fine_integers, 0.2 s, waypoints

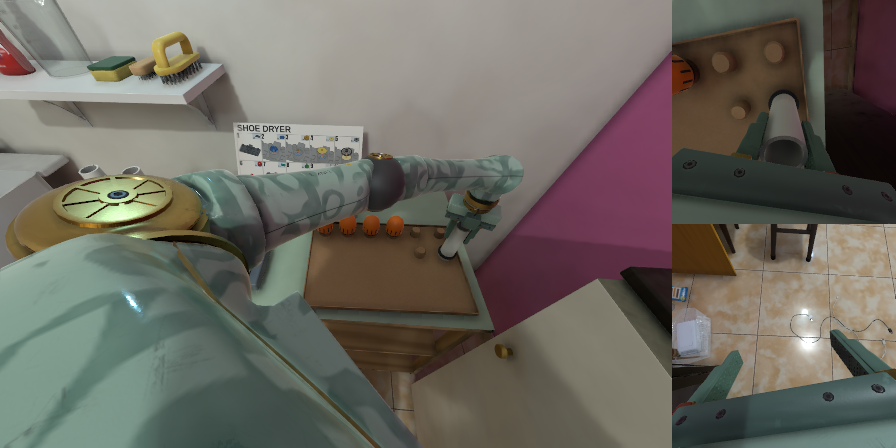R -203 -455 516, -41 -42 -81, -84 51 16, 110. L 623 146 886, 0 0 -100, 41 -91 0, 39. Base. Head 50 49. Camera 109 59 1392, 43 50 -75, 76 -65 0
-20310,-45494,51583,12956,-21648,2099,11000,62328,14631,88632,30683,6557,-41,3940,0,0,0,8671,8508

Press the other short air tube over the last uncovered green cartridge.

-20308,-45492,51585,12955,-21649,2103,11000,62283,14687,90586,30708,6562,-50,2931,5,-2,0,8669,8509
